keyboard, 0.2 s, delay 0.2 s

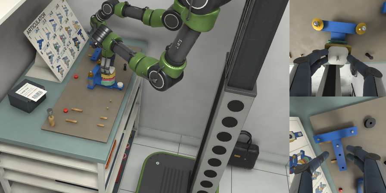R -174 1013 1504, 0 100 0, 95 0 -32, 43, tips 0 -31 146, 12 29 147, -12 29 147. L -95 970 1224, 0 100 1, 31 -1 95, 45, tips 0 31 145, 12 -31 146, -12 -31 146. Base. Camera 1947, 5 68 73, 100 -8 0

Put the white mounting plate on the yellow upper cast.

R> f16 L> thumb 0 10 2 index 0 -8 1 middle 0 -9 1
